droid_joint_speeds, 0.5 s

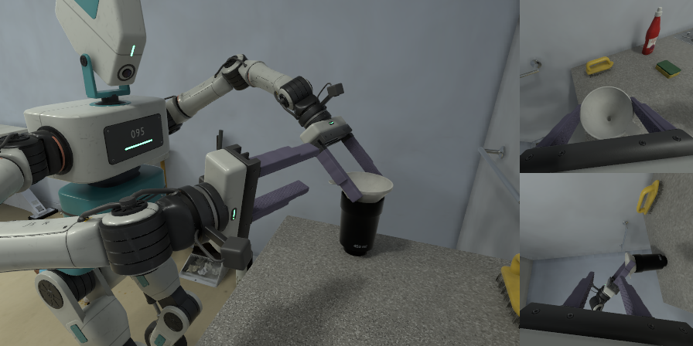R joints 87 54 -78 71 -9 49 -156, 647 -187 1172, 43 90 4, -20 14 -97, 58. L joints 123 9 -126 64 -75 41 -141, 731 32 1075, 70 -21 -68, -28 -96 0, 110. Torso joints 297. Camera 761 -633 1342, -36 86 -36, 92 39 1

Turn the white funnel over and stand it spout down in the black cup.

[0.00, 0.00, 0.00, 0.00, 0.00, 0.00, 0.00, 0.55, 0.00, 0.00, 0.00, 0.00, 0.00, 0.01, -0.01, 0.00, 0.000]
